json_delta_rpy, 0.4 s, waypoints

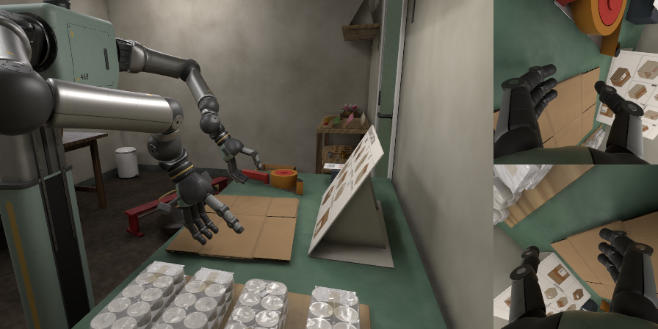R 512 -214 83, 49 -5 -87, -72 54 -43, 97, tips 0 -71 147, 23 44 147, 0 44 147, -23 44 147. L 540 251 86, 63 -8 -77, 75 -17 64, 60, tips 0 40 145, 23 -38 147, 0 -38 147, -23 -38 147. Base. Camera 671 -892 427, -12 96 -26, 99 12 -3

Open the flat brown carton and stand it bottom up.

{"right": {"position": {"x": -4.9, "y": -25.1, "z": -0.1}, "rotation": {"roll": -15.2, "pitch": -4.1, "yaw": 22.2}, "grip": 0.65, "thumb": {"thumb_x": 0.0, "thumb_y": 10.1, "thumb_z": -2.2}, "index": {"index_x": 0.0, "index_y": -6.3, "index_z": 0.0}, "middle": {"middle_x": 0.0, "middle_y": -6.3, "middle_z": 0.0}, "ring": {"ring_x": 0.0, "ring_y": -6.3, "ring_z": 0.0}}, "left": {"position": {"x": 0.4, "y": -1.0, "z": -2.6}, "rotation": {"roll": 0.0, "pitch": 0.0, "yaw": -0.1}, "grip": 0.47, "thumb": {"thumb_x": 0.0, "thumb_y": -0.5, "thumb_z": 0.0}, "index": {"index_x": 0.0, "index_y": 0.1, "index_z": -0.3}, "middle": {"middle_x": 0.0, "middle_y": 0.1, "middle_z": -0.3}, "ring": {"ring_x": 0.0, "ring_y": 0.1, "ring_z": -0.3}}, "base": {"forward": -0.1, "left": -0.1, "turn_left": 0.0}}
